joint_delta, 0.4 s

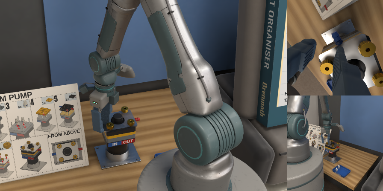R joints -23 35 123 -1 21 155, 443 172 183, 1 0 -100, 75 -66 1, 34. Torso joints 378. Base. Camera -619 366 1086, 77 -24 -59, -26 -96 5

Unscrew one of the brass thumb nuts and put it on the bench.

R480483544510480510500 B500500501
